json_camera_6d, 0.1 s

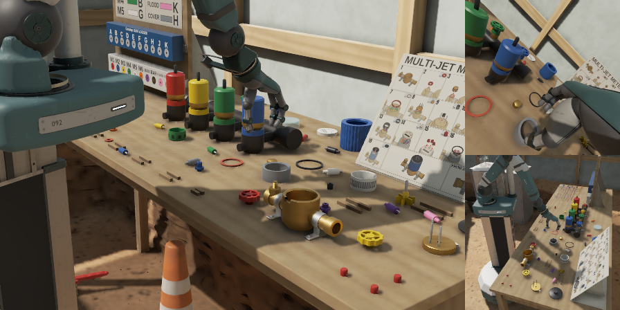R 69 -71 1394, 0 95 33, 80 -19 57, 57, tips 15 10 124, 24 83 125, 7 83 126. Base. Camera 504, 1 -95 -32
{"arm": {"position": [0.069, -0.071, 1.394], "rotation": [-0.597, -0.263, 0.758, 0.802, -0.191, 0.565], "gripper": 0.057, "thumb": [0.015, 0.010, 0.124], "index": [0.024, 0.083, 0.125], "middle": [0.007, 0.083, 0.126]}, "base": [0.000, 0.000, 0.000]}

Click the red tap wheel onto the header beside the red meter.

{"arm": {"position": [0.057, -0.040, 1.336], "rotation": [-0.524, -0.276, 0.806, 0.851, -0.160, 0.500], "gripper": 0.057, "thumb": [0.015, 0.010, 0.124], "index": [0.024, 0.083, 0.125], "middle": [0.007, 0.083, 0.125]}, "base": [0.000, 0.000, 0.000]}
